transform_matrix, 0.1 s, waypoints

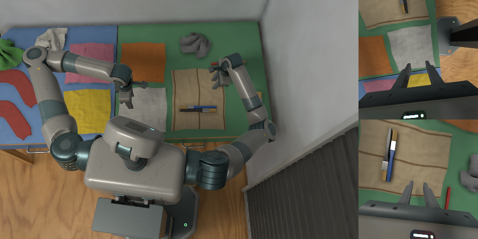R 619 -250 881, 4 22 -97, 98 17 8, 34. L 410 137 1013, 0 0 -100, -99 -13 0, 50. Base. Camera -131 -153 2357, 34 4 -94, 13 -99 1
right matrix: -0.182 0.982 0.042 0.619 0.961 0.169 0.219 -0.250 0.208 0.080 -0.975 0.881; gripper: 0.034
left matrix: 0.135 -0.991 0.001 0.410 -0.991 -0.135 -0.004 0.137 0.004 0.000 -1.000 1.013; gripper: 0.050
base: 0.000 0.000 0.000

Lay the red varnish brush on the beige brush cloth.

right matrix: -0.172 0.984 0.041 0.651 0.959 0.158 0.234 -0.264 0.224 0.080 -0.971 0.880; gripper: 0.033
left matrix: 0.142 -0.990 0.001 0.410 -0.990 -0.142 -0.004 0.138 0.004 0.000 -1.000 1.013
base: -0.001 0.001 0.001
